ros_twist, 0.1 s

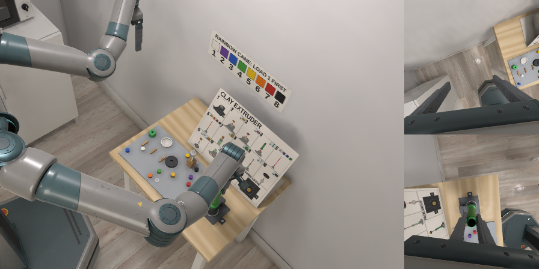R 677 -424 163, 0 0 -100, -100 7 0, 27. L 675 308 310, 0 0 -100, 0 -100 0, 128. Base. Camera 146 -857 1434, 39 44 -81, 85 -51 13

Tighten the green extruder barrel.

right_twist: {linear: {x: -0.003, y: -0.001, z: -0.003}, angular: {x: 0.00, y: 0.00, z: -2.07}}
right_gripper: {position: 0.021}
left_twist: {linear: {x: 0.000, y: 0.000, z: 0.000}, angular: {x: 0.00, y: 0.00, z: 0.00}}
left_gripper: {position: 0.128}
cmd_vel: {linear: {x: 0.000, y: 0.000}, angular: {z: 0.00}}
